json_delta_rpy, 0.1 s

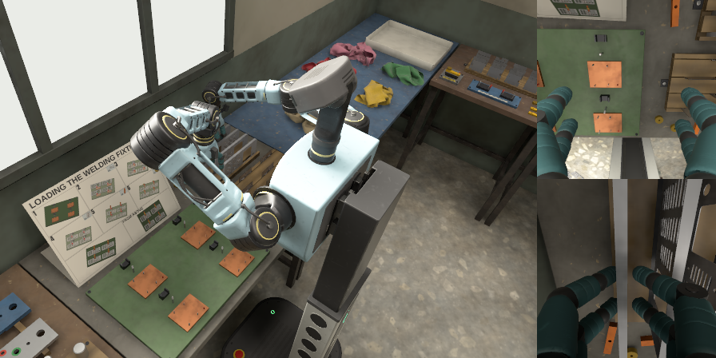R 611 -247 66, 0 0 -100, -100 -2 0, 11, tips 19 -13 131, 19 14 131, -19 14 131, -19 -14 131. L 398 39 229, 0 0 -100, 1 -100 0, 105, tips 19 61 131, 19 -60 131, -19 -60 131, -19 61 131. Base. Camera -224 728 1139, 35 -62 -70, -81 -58 10

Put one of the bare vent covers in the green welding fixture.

{"right": {"grip": 0.01, "thumb": {"thumb_x": 0.0, "thumb_y": 2.2, "thumb_z": 0.1}, "index": {"index_x": 0.0, "index_y": -2.4, "index_z": 0.1}, "middle": {"middle_x": 0.0, "middle_y": -2.4, "middle_z": 0.1}, "ring": {"ring_x": 0.0, "ring_y": 2.4, "ring_z": 0.1}}}
